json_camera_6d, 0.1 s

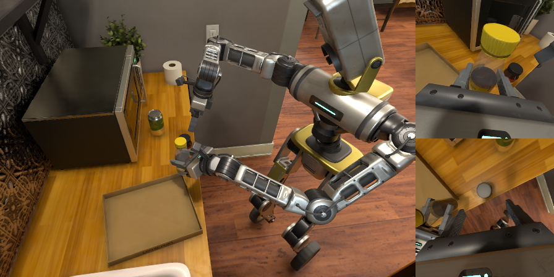R -52 -68 934, -26 70 67, 13 -66 74, 89. L -97 65 878, -75 -12 66, 59 -58 57, 52. Camera 793, 0 -70 -71
{"right": {"position": [-0.052, -0.068, 0.934], "rotation": [-0.957, -0.278, -0.083, 0.127, -0.659, 0.742], "gripper": 0.089}, "left": {"position": [-0.097, 0.065, 0.878], "rotation": [-0.308, -0.809, -0.500, 0.590, -0.575, 0.566], "gripper": 0.052}}

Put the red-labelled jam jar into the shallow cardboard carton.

{"right": {"position": [-0.058, -0.047, 0.962], "rotation": [-0.940, -0.195, -0.279, -0.068, -0.696, 0.715], "gripper": 0.089}, "left": {"position": [-0.107, 0.094, 0.840], "rotation": [-0.333, -0.783, -0.526, 0.491, -0.620, 0.612], "gripper": 0.050}}
